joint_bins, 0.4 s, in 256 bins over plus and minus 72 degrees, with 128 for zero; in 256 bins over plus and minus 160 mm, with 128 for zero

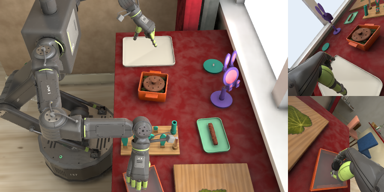R joints 89 76 -95 83 -125 92 -77, 441 -608 46, 1 1 -100, -7 -100 -1, 23, tips 15 29 124, 21 68 125, 3 67 125, -13 63 121, -28 65 109. L joints 100 48 -94 129 65 -69 63, 422 99 115, 0 0 -100, -92 40 0, 70, tips 15 12 123, 15 -102 125, 6 -44 74, -10 -40 66, -21 -39 60. Torso joints 320. Base. Camera 467 -1131 1142, -3 65 -76, 100 4 0

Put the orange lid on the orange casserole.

139 131 135 131 127 136 107 22 128 128 128 128 128 128 128 128 128 128 128 128 128 128 128 128 128 128 128 128 128 128 187 128 128 128 128 128 128 128 128 128 128 128 128 128 128 128 128 128 128 128
